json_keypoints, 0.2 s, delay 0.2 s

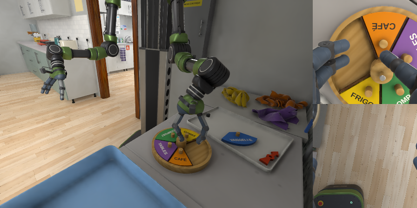R 570 -261 94, 45 -2 -89, 6 -100 5, 126, tips 0 -75 146, 12 74 147, -12 74 147. L 532 506 89, 27 20 -94, 27 -95 -13, 40, tips 0 29 145, 12 -28 146, -12 -28 147. Base. Camera 949 590 417, -79 -42 -44, -49 87 3
{"right": {"points": [516.3, -258.8, 201.4, 566.3, -187.9, 90.9, 574.5, -333.6, 97.7], "thumb": [0.0, -74.8, 145.6], "index": [11.5, 73.6, 146.7], "middle": [-11.5, 73.6, 146.7]}, "left": {"points": [499.7, 481.8, 201.9, 540.4, 477.7, 85.2, 524.4, 534.6, 92.8], "thumb": [0.0, 28.8, 145.3], "index": [11.5, -28.0, 146.4], "middle": [-11.5, -28.0, 146.6]}, "base": [0.0, 0.0, 0.000]}

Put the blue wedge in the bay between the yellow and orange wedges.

{"right": {"points": [516.6, -258.9, 201.2, 566.7, -187.9, 90.8, 574.8, -333.7, 97.5]}, "left": {"points": [417.8, 505.7, 191.8, 484.8, 525.9, 89.8, 460.1, 579.2, 101.8], "thumb": [0.0, 28.9, 145.3], "index": [11.5, -28.4, 146.3], "middle": [-11.5, -28.1, 146.6]}, "base": [0.1, 0.0, 0.000]}
